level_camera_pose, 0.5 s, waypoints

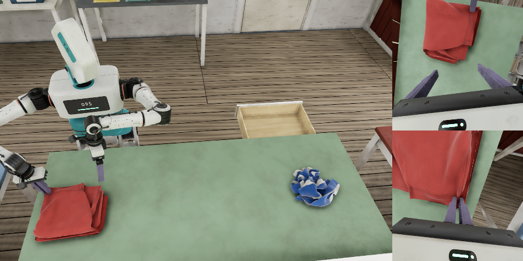R -714 1264 703, 13 99 2, -97 13 -18, 9. L -436 1113 738, -12 98 -15, -45 8 89, 126. Base. Camera 2125, 1 75 66, 100 -1 0
R322816426513599502403513482009 L391778434488598485455508589126 B500500500

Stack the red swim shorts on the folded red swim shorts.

R321816429513599502402513485007
